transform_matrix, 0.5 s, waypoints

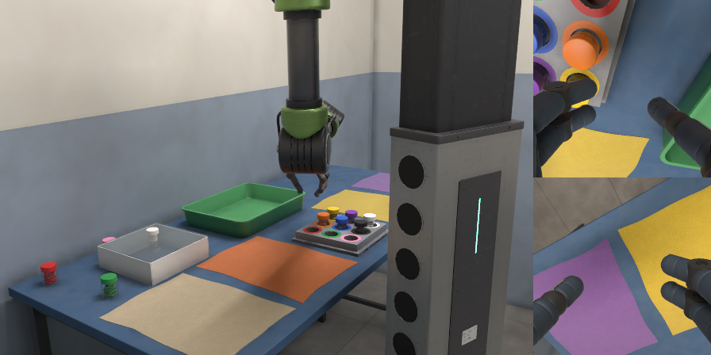R 359 -499 228, 0 1 -100, 0 100 1, 60, tips 0 -39 145, 12 38 146, -12 38 146. L 404 -23 128, 11 -17 -98, 84 54 0, 39, tips 0 29 146, 12 -27 146, -12 -28 146. Base. Camera -779 835 555, 83 -50 -26, -52 -85 -3
right matrix: -1.000 -0.001 0.000 0.359 -0.001 1.000 0.008 -0.499 0.000 0.008 -1.000 0.228; gripper: 0.060; thumb: 0.000 -0.039 0.145; index: 0.012 0.038 0.146; middle: -0.012 0.038 0.146
left matrix: -0.527 0.842 0.109 0.404 0.824 0.539 -0.174 -0.023 -0.205 -0.001 -0.979 0.128; gripper: 0.039; thumb: 0.000 0.029 0.146; index: 0.012 -0.027 0.146; middle: -0.012 -0.028 0.146
base: 0.000 0.000 0.000

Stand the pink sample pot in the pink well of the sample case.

left matrix: -0.876 0.446 0.184 0.461 0.437 0.895 -0.087 0.172 -0.203 0.004 -0.979 0.132; thumb: 0.000 0.028 0.145
